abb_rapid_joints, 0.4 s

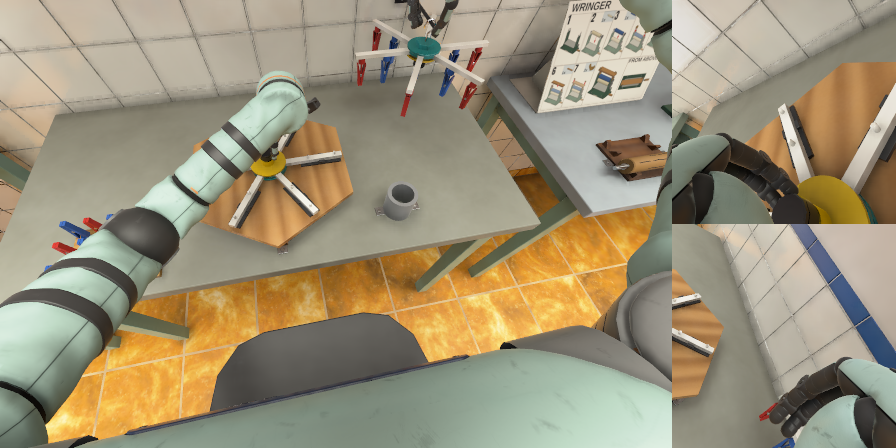R joints 78 69 -47 85 117 -86 24, 581 -267 352, 0 0 -100, 82 57 0, 26, tips 13 20 105, 18 59 105, 3 59 105. L joints 61 10 -41 75 62 -141 144, 564 51 126, 0 -1 -100, -71 -71 1, 29, tips 13 -19 105, 18 -60 105, 3 -60 105. Torso joints 278. Base. Camera 108 -16 587, 46 -10 -88, -19 -98 2
T_ROB_R: MoveAbsJ [78.0,68.8,-46.7,84.8,117.2,-86.1,24.1], vmax, fine, tool0;
T_ROB_R: g_MoveTo 26.1;
T_ROB_R: Set_thumb [12.7,20.0,104.7];
T_ROB_R: Set_index [17.7,58.7,105.0];
T_ROB_R: Set_middle [3.1,58.7,105.5];
T_ROB_L: MoveAbsJ [61.0,9.5,-41.3,74.9,62.1,-140.8,144.0], vmax, fine, tool0;
T_ROB_L: g_MoveTo 28.9;
T_ROB_L: Set_thumb [12.7,-18.6,104.6];
T_ROB_L: Set_index [17.8,-59.9,105.3];
T_ROB_L: Set_middle [3.1,-60.3,105.2];
Set_torso [278.1];
Set_base [0.0,0.0,0.0];

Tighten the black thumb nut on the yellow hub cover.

T_ROB_R: MoveAbsJ [78.1,68.7,-46.7,84.9,117.2,-86.1,24.2], vmax, fine, tool0;
T_ROB_R: g_MoveTo 25.9;
T_ROB_R: Set_thumb [12.9,20.4,104.7];
T_ROB_R: Set_index [17.7,58.8,105.0];
T_ROB_R: Set_middle [3.2,58.8,105.5];
T_ROB_L: MoveAbsJ [60.9,11.1,-42.9,77.0,61.2,-138.0,139.3], vmax, fine, tool0;
T_ROB_L: g_MoveTo 11.1;
T_ROB_L: Set_thumb [13.2,-26.6,102.6];
T_ROB_L: Set_index [17.9,-55.2,104.3];
T_ROB_L: Set_middle [3.1,-58.6,105.1];
Set_base [0.0,-0.1,0.0];
